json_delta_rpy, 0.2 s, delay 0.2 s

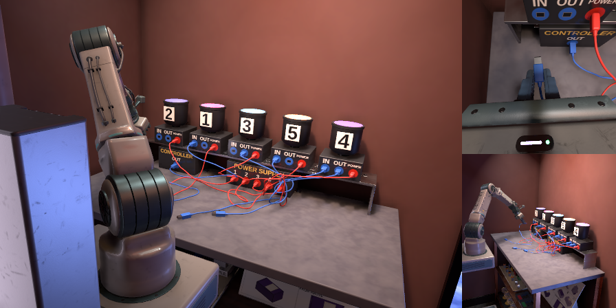R 602 422 141, 57 5 -82, 9 -100 1, 15. Base. Camera -385 -375 502, 88 37 -30, 41 -91 6

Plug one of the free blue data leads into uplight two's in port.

{"arm": {"position": {"x": 2.7, "y": -0.5, "z": -0.6}, "rotation": {"roll": 0.1, "pitch": 0.1, "yaw": -0.7}, "grip": 0.00}}
